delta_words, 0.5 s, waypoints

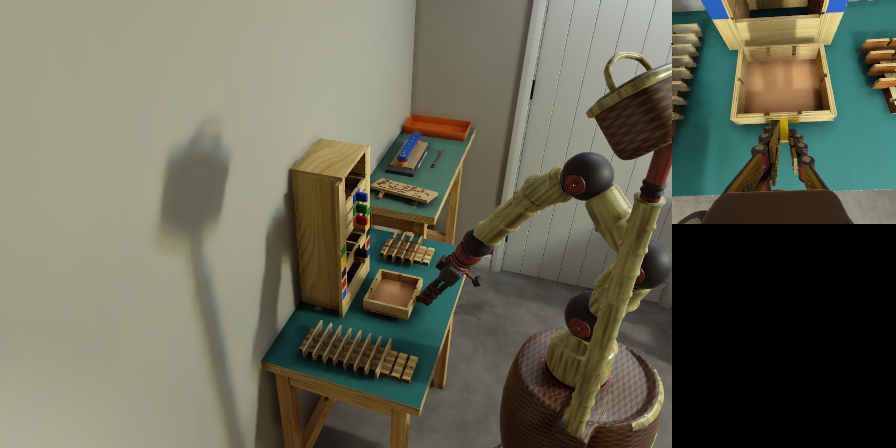R 254 1213 1354, -46 87 18, 37 1 93, 13. Base. Camera 1268, -2 56 82, 100 3 0

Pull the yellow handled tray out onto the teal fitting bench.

R left 2 down 11 away 1 tipleft 1 close 13 B500500500
